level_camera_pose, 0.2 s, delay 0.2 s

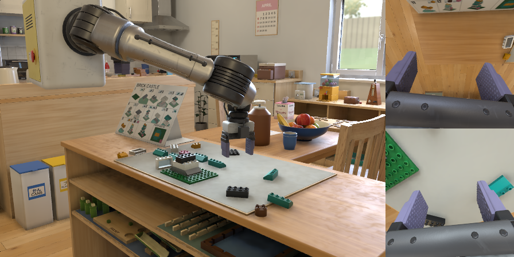R 148 322 1191, -1 100 0, 94 1 35, 78. L -346 80 1808, 0 100 0, 50 0 -87, 94. Base. Camera 413, 0 20 98, 100 1 0
R537580548499600500594501535078 L413520702500600500550500413094 B500500500

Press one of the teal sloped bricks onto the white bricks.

R558586544500600500561500579078
